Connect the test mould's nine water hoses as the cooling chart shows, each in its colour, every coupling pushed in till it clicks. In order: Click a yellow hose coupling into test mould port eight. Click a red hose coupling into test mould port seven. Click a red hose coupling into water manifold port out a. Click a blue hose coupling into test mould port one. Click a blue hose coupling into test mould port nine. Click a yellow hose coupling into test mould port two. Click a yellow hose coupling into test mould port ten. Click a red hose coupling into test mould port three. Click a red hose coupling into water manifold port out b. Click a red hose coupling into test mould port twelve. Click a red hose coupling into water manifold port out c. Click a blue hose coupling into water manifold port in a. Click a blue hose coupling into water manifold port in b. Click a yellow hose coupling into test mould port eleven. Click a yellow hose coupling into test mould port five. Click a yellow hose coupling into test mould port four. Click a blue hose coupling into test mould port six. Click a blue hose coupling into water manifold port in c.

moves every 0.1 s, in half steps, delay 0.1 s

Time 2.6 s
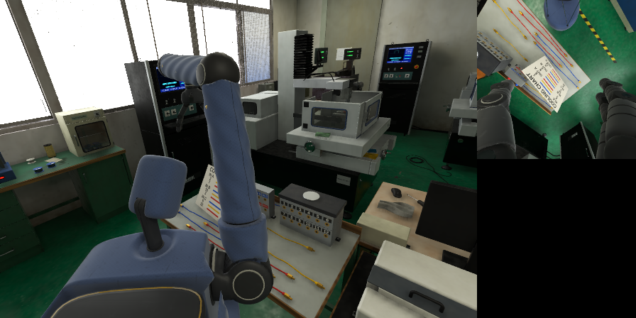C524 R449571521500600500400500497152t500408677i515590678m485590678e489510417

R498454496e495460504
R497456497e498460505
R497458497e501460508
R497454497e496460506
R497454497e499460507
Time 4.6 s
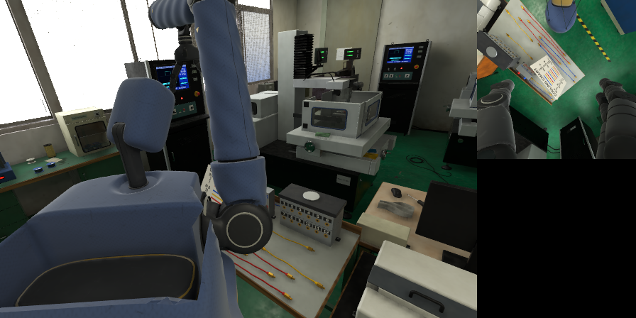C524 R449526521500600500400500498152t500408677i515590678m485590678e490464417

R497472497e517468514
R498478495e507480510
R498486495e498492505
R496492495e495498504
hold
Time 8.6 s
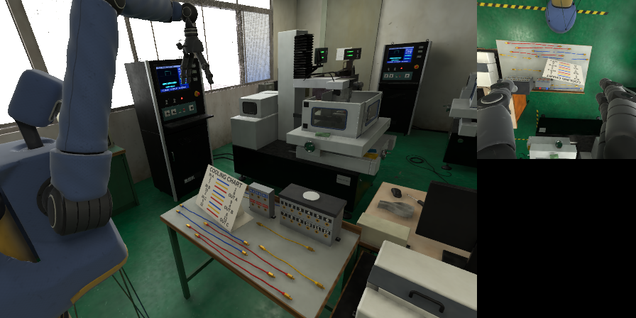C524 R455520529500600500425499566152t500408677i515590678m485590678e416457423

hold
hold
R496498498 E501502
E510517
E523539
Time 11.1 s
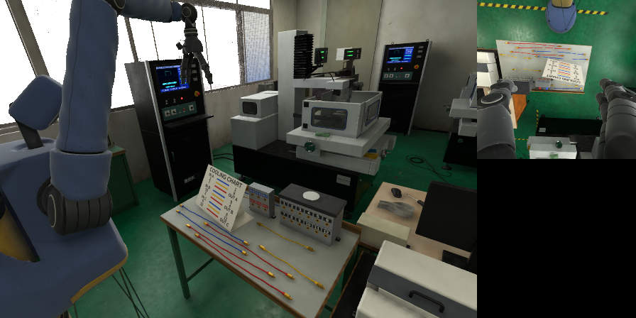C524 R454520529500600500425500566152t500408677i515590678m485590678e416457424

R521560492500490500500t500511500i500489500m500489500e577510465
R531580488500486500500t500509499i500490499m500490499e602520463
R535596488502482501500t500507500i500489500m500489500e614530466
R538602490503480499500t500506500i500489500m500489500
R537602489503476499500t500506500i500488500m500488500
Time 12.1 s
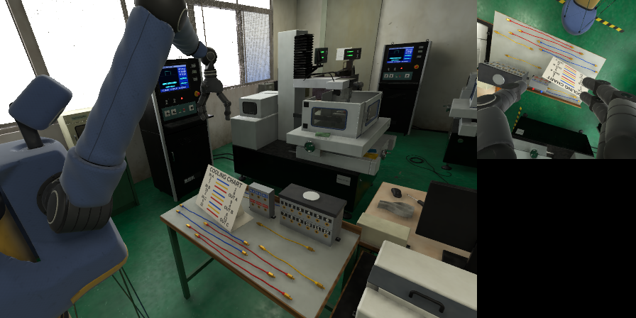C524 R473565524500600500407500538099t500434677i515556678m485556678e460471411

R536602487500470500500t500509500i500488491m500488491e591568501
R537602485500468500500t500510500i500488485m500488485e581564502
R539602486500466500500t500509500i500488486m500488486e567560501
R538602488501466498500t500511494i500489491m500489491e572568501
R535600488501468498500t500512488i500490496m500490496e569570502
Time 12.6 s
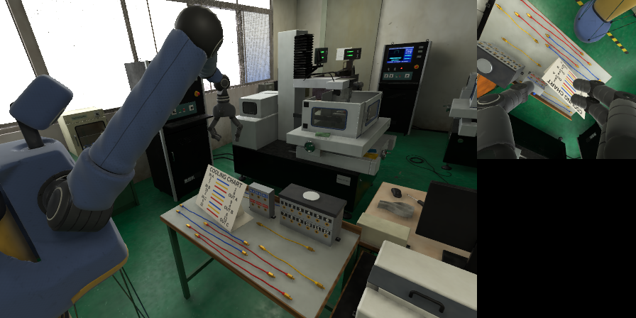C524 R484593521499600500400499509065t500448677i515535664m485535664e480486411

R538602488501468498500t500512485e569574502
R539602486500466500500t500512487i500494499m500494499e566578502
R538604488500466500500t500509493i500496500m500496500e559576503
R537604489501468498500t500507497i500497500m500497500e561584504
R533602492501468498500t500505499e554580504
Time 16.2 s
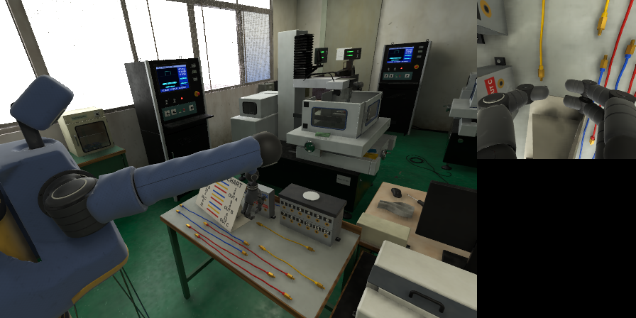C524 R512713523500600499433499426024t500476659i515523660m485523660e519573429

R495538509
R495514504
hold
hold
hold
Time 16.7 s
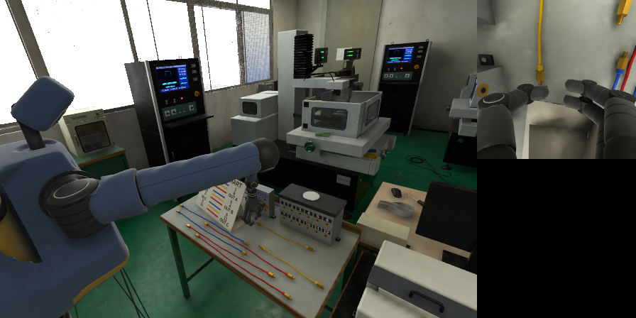C524 R512723525500600500433500426024t500476659i515523660m485523660e518579433

hold
R508502498
R523506497
R542516497500498500500
R552522499
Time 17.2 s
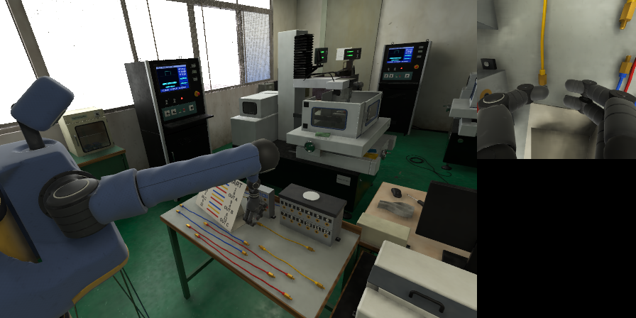C524 R515725525500600500433500426024t500476659i515523660m485523660e518580433

R545530499
R527530498
R509520496
R501508498
hold
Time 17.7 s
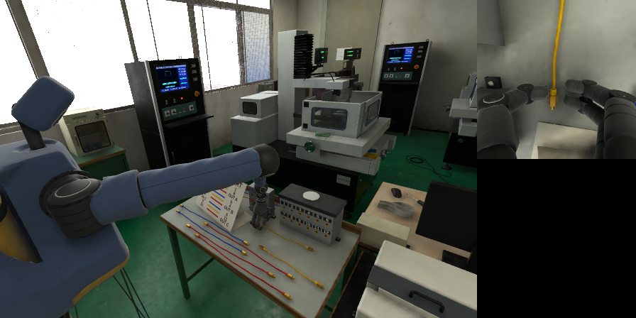C524 R524732525499600500434499425024t500476659i515523660m485523660e518585434

R496498500
hold
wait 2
R497502501
R497506501
R498508499
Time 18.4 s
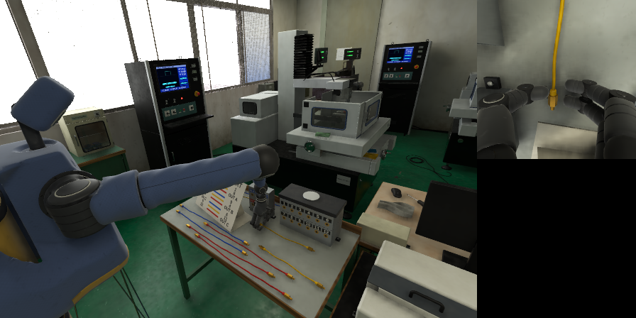C524 R524732525500600500433500425024t500476659i515523660m485523660e518585434

R498506499
R496506500
R496506500
R497506501
R497496501
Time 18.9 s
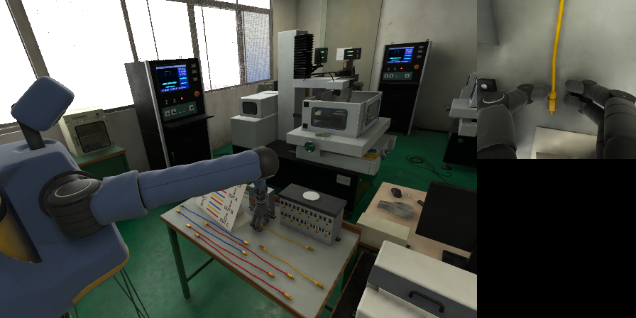C524 R524735525500600500433500425024t500476659i515523660m485523660e517587434

Rt500499500
hold
hold
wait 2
Rt500504500i500496500m500496500
Rt500505500i500495500m500495500
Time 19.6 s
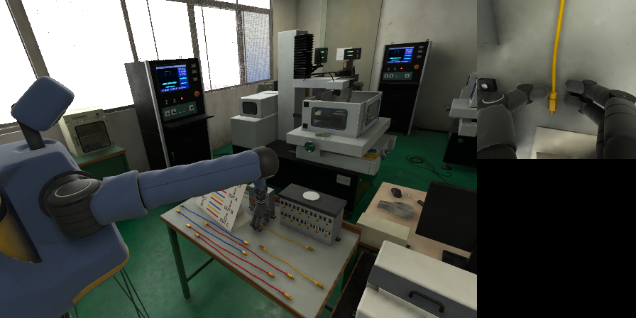C524 R524735525500600500433500425025t500475658i515523660m485523660e517587435

Ri500495500m500495500
Rt500504500i500495500m500495500
Ri500495500m500495500
Rt500503500i500495500m500495500
Rt500499500i500495500m500495500
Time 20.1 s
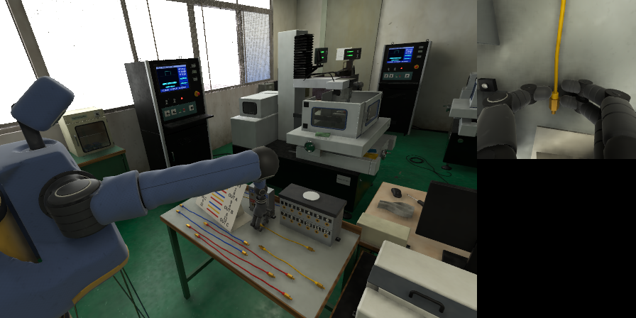C524 R524735525500600500433500425013t500481659i515516660m485516660e517587435

Ri500495500m500500499
R498498499i500495500
Ri500495500
Rt500506497i500497498m500495498
Rt500511494i500494495m500490496
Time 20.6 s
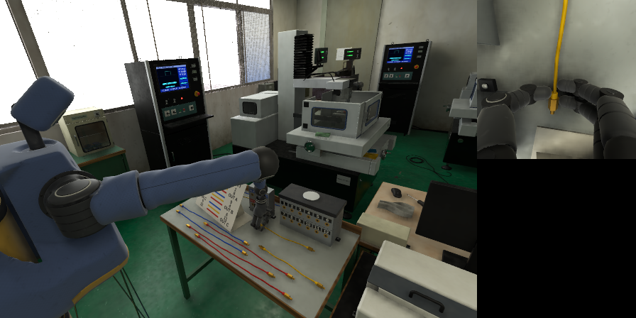C524 R524735525500600500433500425010t500480659i515509660m485515660e517587434

R497496501t500515492i500491493m500486494
R497484501
R497470501t500512494i500491495
R498448499500508500500m500487494
R498432496500518500500t500512494i500491495
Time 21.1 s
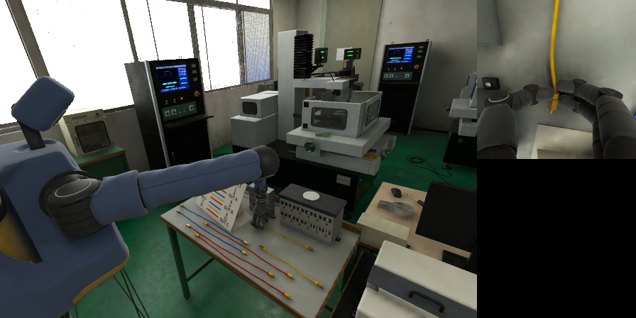C524 R524732525500600500434500425003t500485656i515508658m485513660e518586434

R503420490502540501500
R511420486502558501500i500490495m500486493
R520434475501568503500t500512494e513490459
R526448469501570503500e513494454
R530464462500572500500e515502448
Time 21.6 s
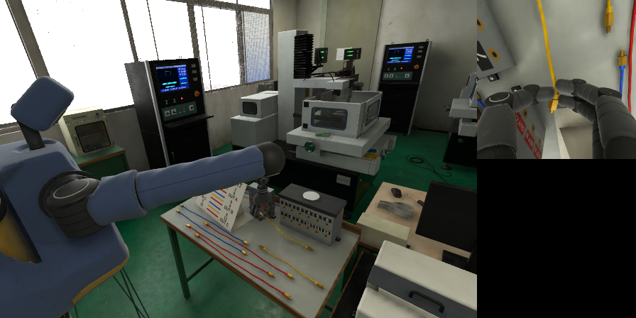C524 R526714522499600502410500457002t500486657i515507659m485513661e521579423

R533476457500570500500e515514448
R534486455500570500500e514518450
R537492454502570501500e513522447
R539498451501570498500e511522451
R544500450501570498500e509520454
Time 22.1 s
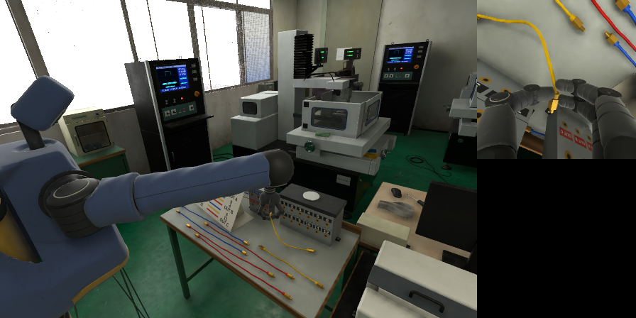C524 R536709511500600503402500520002t500486657i515507659m485513661e525581408

R554512453501562498500e508524460
R565528462501552498500e504532477
R558544493501532498500e499536513
R544548524
R526540534
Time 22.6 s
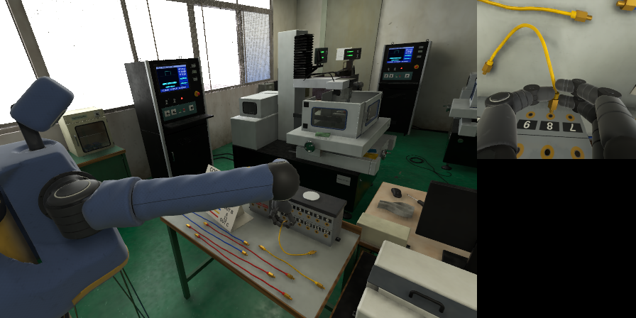C524 R551715501503600504424500565002t500486657i515507659m485513661e527587401

R515522525
R507506511
hold
hold
hold
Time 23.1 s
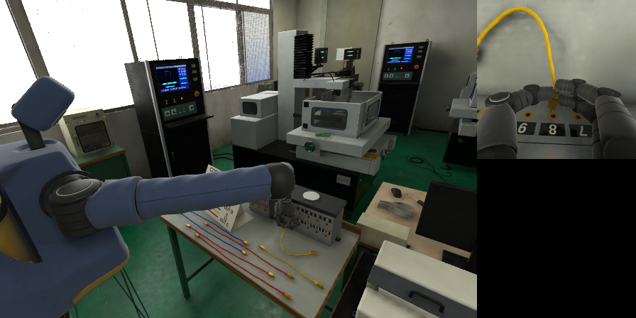C524 R556721506503600504424500566002t500486657i515507659m485513661e526591407

hold
hold
hold
R496494500
R496494500
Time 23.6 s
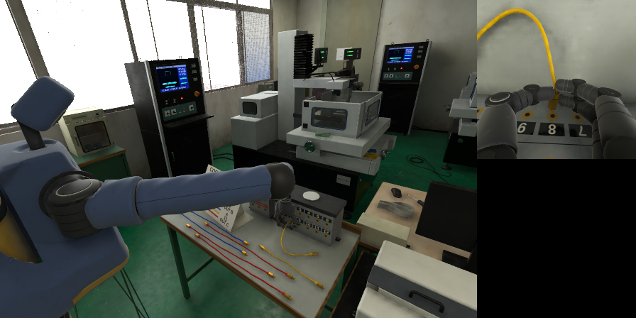C524 R556721507503600504424500565002t500486657i515507659m485513661e526591407

hold
hold
R496496500500494500500
R497498498500484500500
R499496497498480499500
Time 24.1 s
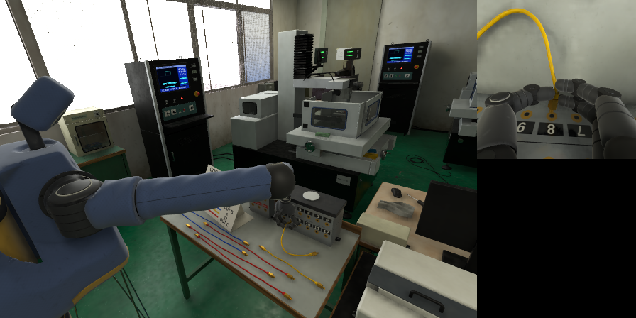C524 R556721507503600504422500563002t500486657i515507659m485513661e526591407

R504496500498480499500
R505496503500486500500
R505498503500494500500
R504496505
R503496507
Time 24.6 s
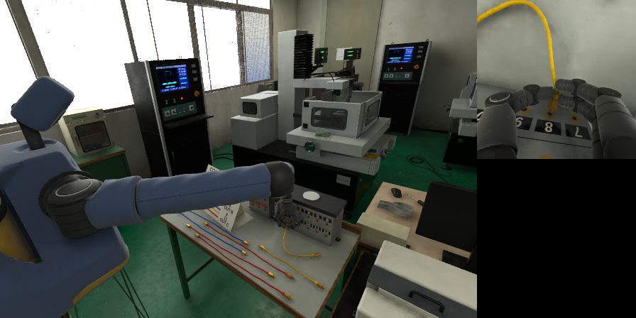C524 R557721507503600504415500553001t500486657i515507659m485513661e525590409

R503496507
R503496507
R505496508
R505496508
R505496510501500498500
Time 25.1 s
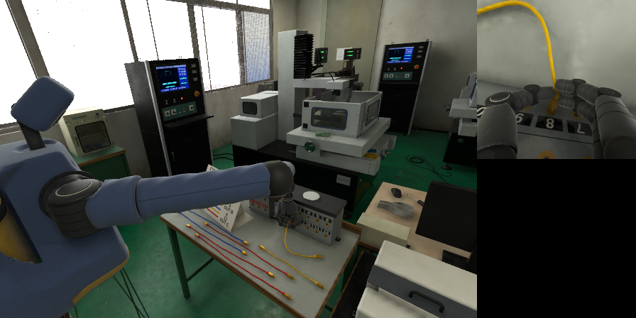C524 R559721509503600504415501553001t500486657i515507659m485513661e525590411

R507496511502500497500
R507498511502500497500
R509496512
R510496515
R512494519
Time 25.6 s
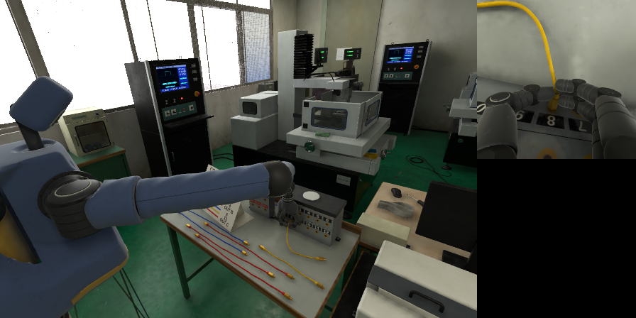C524 R560722510505600505415501553001t500486657i515507659m485513661e525591412

R511496516
R514494520
R497498501
R497496501
Rt500513493i500489494m500485492
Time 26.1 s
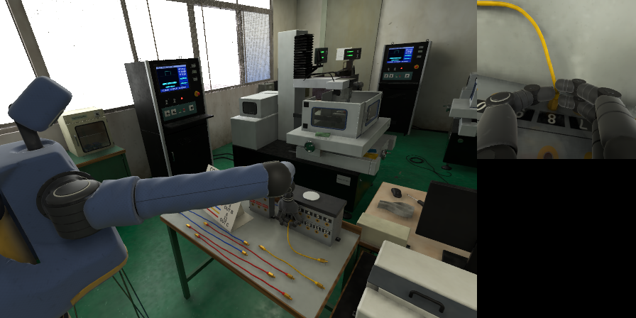C524 R561722510505600505415501553001t500486657i515507660m485513661e524591412

hold
hold
hold
R495494501
R492494498
R492496498
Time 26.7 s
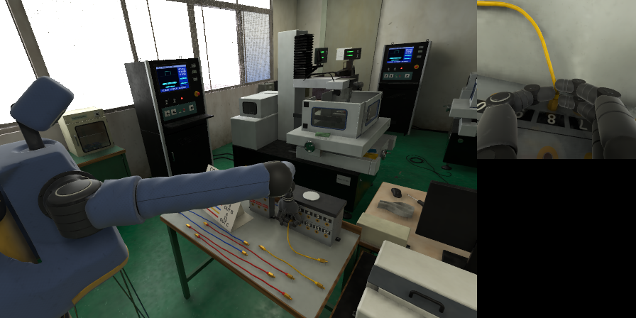C524 R561722510505600505415501553001t500486658i515507660m485513661e525591412

hold
hold
hold
hold
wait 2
R497496498
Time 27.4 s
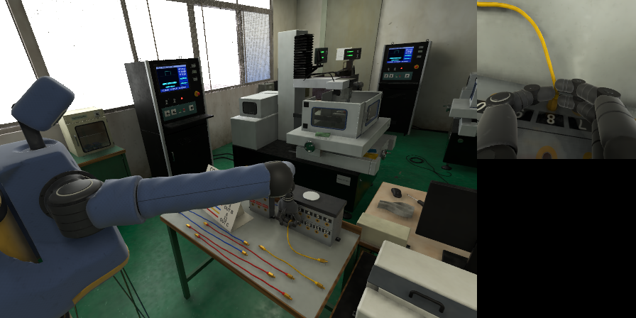C524 R560721510505600505415501553001t500486658i515506660m485512661e525591411

hold
hold
R496496500
hold
R498496499
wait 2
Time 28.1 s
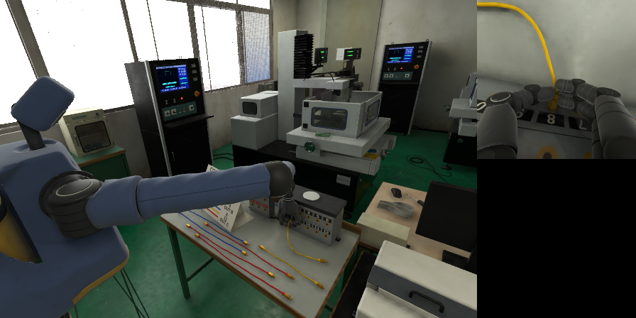C524 R561721510504600505415501553001t500486658i515506660m485512661e525591412

hold
Rt500511493i500492494m500487493
Rt500503497i500501497m500496496
Rt500493501i500512499m500507498
R496496500t500489502i500516500m500510499
Rt500489503i500515501m500511500
Rt500494500i500508501m500507501
Rt500499499i500502500m500502500
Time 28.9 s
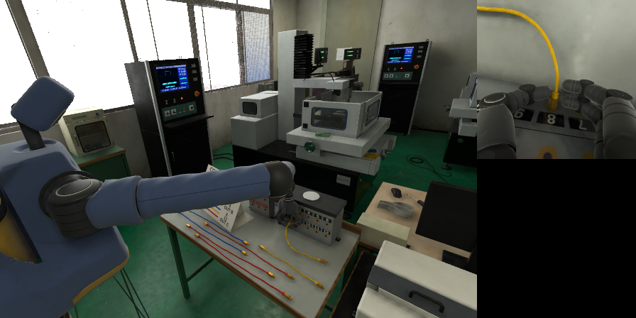C524 R560721510505600505415501553022t500477660i515521660m485521660e525591411

hold
R492496493
R483496485
R474492473
R466482463
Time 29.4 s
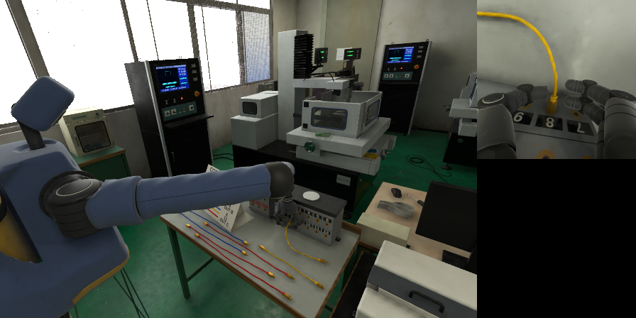C524 R558721508505600505415501553025t500476659i515523660m485523660e525591410

R461466449502504501500
R456446437502512501500
R461450425499530502500e509478424
R469470419498550503500
R481492419497564505500
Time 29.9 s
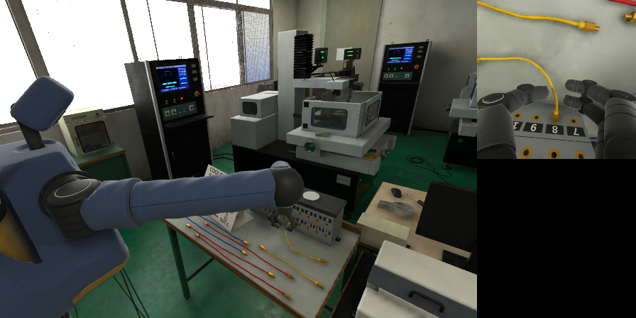C524 R549712493506600505424501565025t500476659i515523660m485523660e528586391

R490504424497570505500
R494506433498570503500
R491506437498570503500e499512455
R491506437498570503500
R492504439498570503500
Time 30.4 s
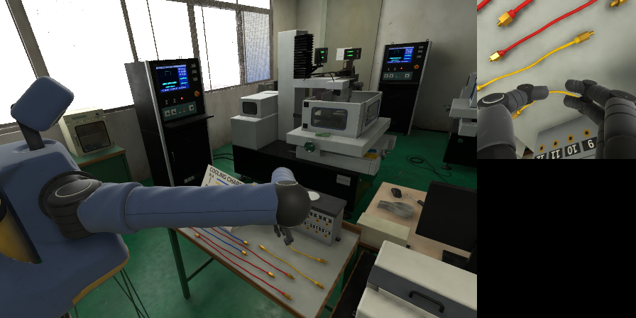C524 R547714474504600501478500597025t500476659i515523660m485523660e528589375

R493506438500570504500
R494506436501570503500
R491508429501570503500e493512442
R491508425501570503500e490510436
R492514420501560503500e484512425
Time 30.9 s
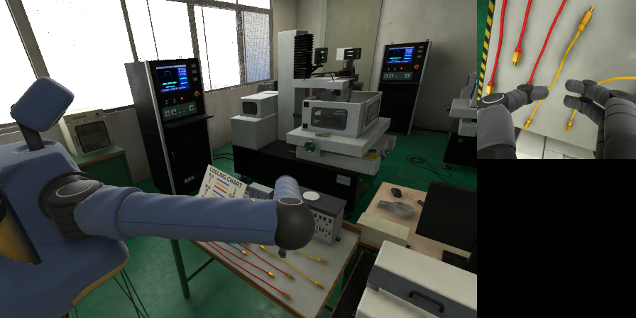C524 R546716456501600499541500591025t500476659i515523660m485523660e527592359

R491524418501546503500e484516430
R491530434502530501500e487512448
R494532459500514500500
R497520486
R496510495
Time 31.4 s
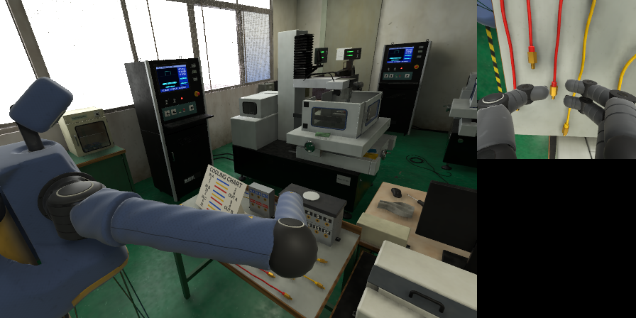C524 R545723440500600500567500575025t500476659i515523660m485523660e523595344

hold
R497496498
hold
hold
hold
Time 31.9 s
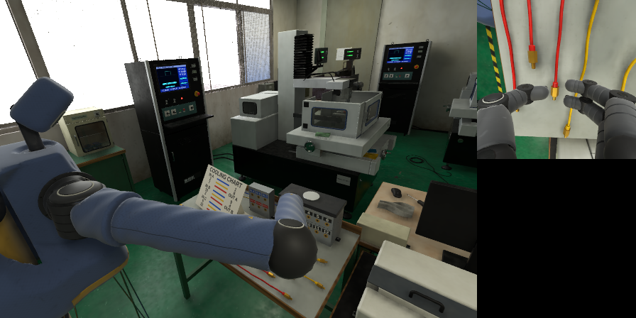C524 R545724440500600500567500575025t500476659i515523660m485523660e523596343

R496510500
R497524498
R497538498500502500500
R497540498
R494532499
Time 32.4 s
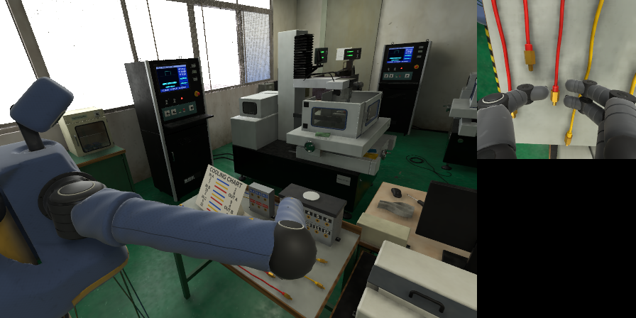C524 R545731440500600500567500574025t500476659i515523660m485523660e523598345

R496520500
R497508501
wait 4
R498498499
hold
hold
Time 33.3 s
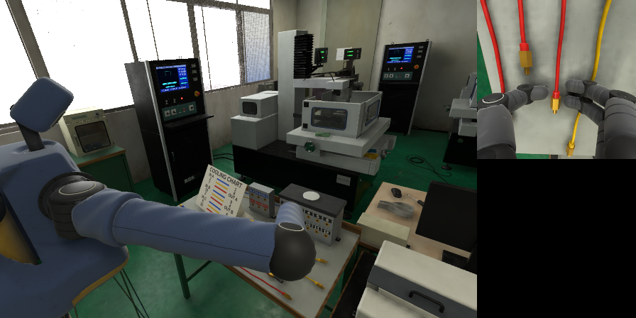C524 R544735440500600500567500574025t500476658i515523660m485523660e523600346

Rm500500501
hold
Rt500505501i500496501m500496501
Rt500505500m500495500
Ri500495500m500495500
Rt500503500i500495500m500495500
Rt500503500i500495500m500495500
Ri500495500m500495500
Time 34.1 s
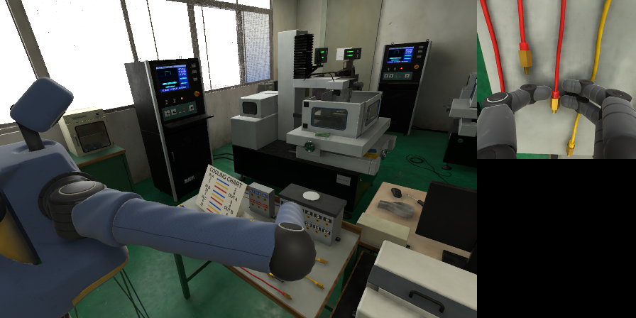C524 R544735440500600500567500574013t500481659i515517660m485517660e523600345

Rt500498500i500495500m500501500
Ri500495500m500501500
Ri500495500
Ri500495500
Ri500495500
